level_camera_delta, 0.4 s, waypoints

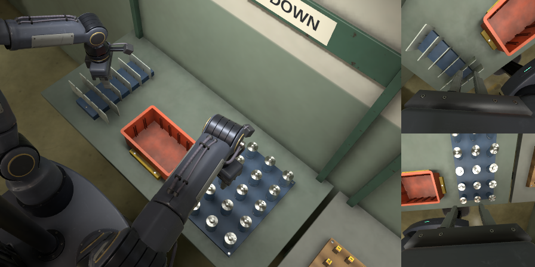R 62 883 368, -1 100 0, 72 0 -69, 50. L -272 959 729, 0 100 0, -2 0 -100, 26. Base. Camera 1138, 2 87 49, 100 -3 0

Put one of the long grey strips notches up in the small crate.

R518553474501500499500 L444543505500551500500 B500500500
